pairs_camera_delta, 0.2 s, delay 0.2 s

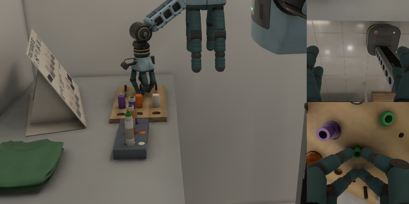R -36 -45 1540, 4 93 37, -62 -26 74, 8, tips 19 -13 130, 19 11 130, -19 6 130, -19 -5 130. L 87 -84 704, 4 93 37, 2 -37 93, 112, tips 19 66 131, 19 -66 131, -19 -66 131, -19 66 131. Base. Camera 560, -4 -93 -37

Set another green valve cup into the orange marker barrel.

R: position x=-2 y=-27 z=-14 grip=-8 thumb thumb_x=+0 thumb_y=+8 thumb_z=-3 index index_x=+0 index_y=-12 index_z=-5 middle middle_x=+0 middle_y=-11 middle_z=-6 ring ring_x=+0 ring_y=+11 ring_z=-6 | base forward=+0 left=+0 turn_left=+0.0
